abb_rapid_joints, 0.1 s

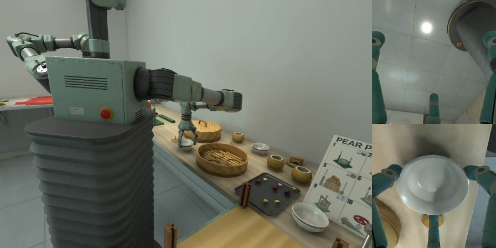R joints 72 54 -92 116 -136 95 116, 415 -262 44, 0 0 -100, -17 99 0, 96, tips 0 -58 147, 47 27 146, -48 27 146. L joints 129 60 -105 120 -105 120 -72, 376 299 351, 0 0 -100, 0 -100 0, 142, tips 0 82 147, 71 -41 147, -71 -41 147. Torso joints 415. Base. Camera -593 -398 490, 94 13 -30, 15 -99 5
T_ROB_R: MoveAbsJ [71.5,53.8,-92.5,116.0,-136.3,95.0,115.7], vmax, fine, tool0;
T_ROB_R: g_MoveTo 95.9;
T_ROB_R: Set_thumb [0.0,-58.2,146.5];
T_ROB_R: Set_index [47.2,26.6,146.5];
T_ROB_R: Set_middle [-48.2,27.3,146.4];
T_ROB_L: MoveAbsJ [128.6,60.3,-105.2,120.1,-105.3,119.6,-71.9], vmax, fine, tool0;
T_ROB_L: g_MoveTo 142.1;
T_ROB_L: Set_thumb [0.0,82.0,146.6];
T_ROB_L: Set_index [71.1,-41.0,146.5];
T_ROB_L: Set_middle [-71.1,-41.1,146.5];
Set_torso [415.1];
Set_base [0.0,0.0,0.0];

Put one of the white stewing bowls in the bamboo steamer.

T_ROB_R: MoveAbsJ [76.5,55.0,-92.4,118.7,-133.7,98.4,114.7], vmax, fine, tool0;
T_ROB_R: g_MoveTo 93.6;
T_ROB_R: Set_thumb [0.0,-57.3,147.1];
T_ROB_R: Set_index [46.5,26.5,146.9];
T_ROB_R: Set_middle [-47.4,26.6,146.4];
Set_base [-0.1,0.2,0.0];
